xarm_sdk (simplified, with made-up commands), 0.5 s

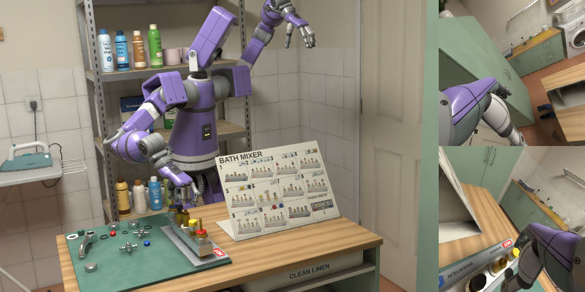R 480 -452 156, 0 0 -100, 97 25 0, 31, tips 16 15 107, 16 79 108, 6 44 71, -10 41 63. L 348 279 616, 0 0 -100, -100 0 0, 96, tips 15 12 123, 21 -106 124, 4 -106 125, -13 -107 122. Base. Camera 1686 -1271 704, -75 61 -24, 64 76 -7
right.set_servo_cartesian([480.3, -452.4, 155.6, 179.8, 0.1, 104.7])
right.set_gripper_position(278)
right.move_thumb(16.1, 15.0, 107.4)
right.move_index(15.7, 79.0, 108.1)
right.move_middle(6.1, 43.8, 70.7)
right.move_ring(-10.0, 41.2, 62.9)
left.set_servo_cartesian([348.4, 279.2, 616.2, 180.0, 0.0, -90.0])
left.set_gripper_position(850)
left.move_thumb(15.0, 12.0, 123.1)
left.move_index(21.1, -105.7, 124.2)
left.move_middle(4.0, -106.2, 125.3)
left.move_ring(-12.6, -106.9, 121.5)
base.move(0.0, 0.0, 0.0)

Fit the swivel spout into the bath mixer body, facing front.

right.set_servo_cartesian([480.4, -452.0, 176.7, 179.9, -0.1, 104.7])
right.set_gripper_position(276)
right.move_thumb(16.0, 15.6, 107.3)
right.move_index(15.6, 79.4, 108.1)
right.move_middle(5.9, 43.9, 73.3)
right.move_ring(-10.0, 40.9, 65.2)
base.move(0.0, -0.1, 0.0)
